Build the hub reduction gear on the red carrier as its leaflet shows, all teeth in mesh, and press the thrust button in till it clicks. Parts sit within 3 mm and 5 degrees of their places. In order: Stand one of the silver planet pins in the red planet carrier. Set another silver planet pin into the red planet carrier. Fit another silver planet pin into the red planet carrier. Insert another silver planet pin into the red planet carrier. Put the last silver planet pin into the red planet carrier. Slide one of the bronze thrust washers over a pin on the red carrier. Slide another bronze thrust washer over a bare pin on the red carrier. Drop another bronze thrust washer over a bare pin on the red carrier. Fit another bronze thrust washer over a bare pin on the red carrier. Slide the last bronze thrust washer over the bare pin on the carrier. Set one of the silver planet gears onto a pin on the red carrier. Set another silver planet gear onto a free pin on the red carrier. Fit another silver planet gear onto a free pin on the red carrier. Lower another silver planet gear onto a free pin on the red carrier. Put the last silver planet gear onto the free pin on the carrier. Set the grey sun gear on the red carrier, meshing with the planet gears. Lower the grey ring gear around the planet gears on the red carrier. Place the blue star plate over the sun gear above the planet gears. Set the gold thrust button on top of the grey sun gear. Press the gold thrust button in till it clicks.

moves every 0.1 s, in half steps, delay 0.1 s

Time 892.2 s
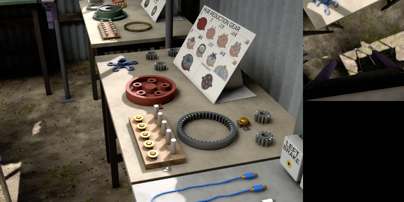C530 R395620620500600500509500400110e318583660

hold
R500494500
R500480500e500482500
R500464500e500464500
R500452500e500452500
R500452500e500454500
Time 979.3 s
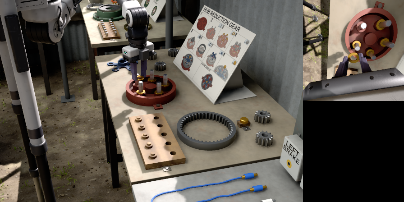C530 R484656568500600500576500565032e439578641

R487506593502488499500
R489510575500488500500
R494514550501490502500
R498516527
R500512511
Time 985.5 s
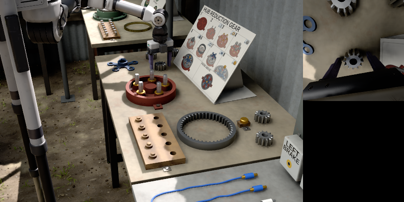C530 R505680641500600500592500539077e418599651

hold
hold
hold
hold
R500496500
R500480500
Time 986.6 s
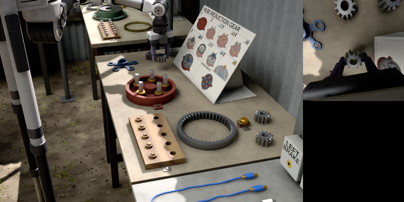C530 R505664641500600500592500539053e416590651

R468442429500496500500
R457468407500494500500
R451488392498494501500
R450496391498494501500
R448500391498494501500
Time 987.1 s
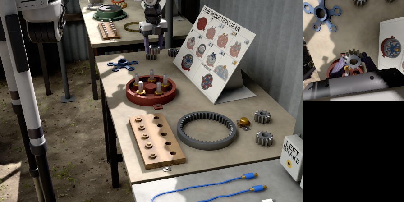C530 R497653623501600500591499542053e411583650

R449500393498494501500
R453500398498494501500
R459502407500494500500
R465508423
R473512442498496501500
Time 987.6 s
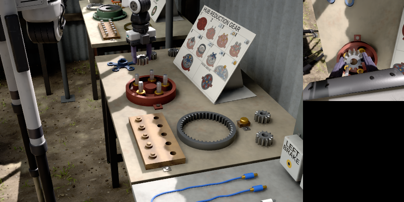C530 R484654595500600501588499547053e414578648

R484514465
R493512483
R498508494
hold
hold
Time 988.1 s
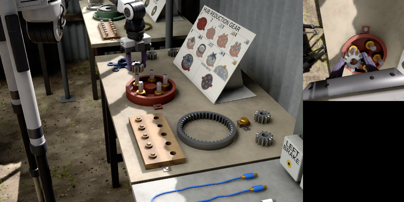C530 R481657588500600500588500548053e416579648

hold
R500510500500498500500
R498522501
R498534501
R501536502502500499500
R501536502
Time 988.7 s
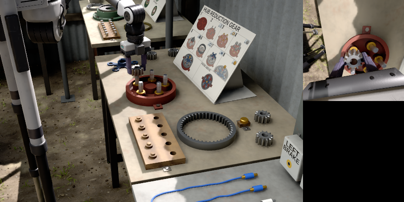C530 R481661588500600500587500549053e417581649

R500530500
R499528498
R500524500
R500518500
R500510500
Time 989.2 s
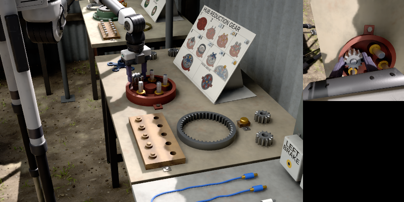C530 R481670588500600500587500549053e420585649

R500504500
hold
hold
R500502500500500500510
R500502500500500500506
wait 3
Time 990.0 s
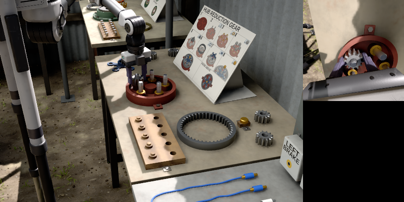C530 R481671588500600500587500549055e420586649

hold
R500490500
R500472500
R499456503
R500448506
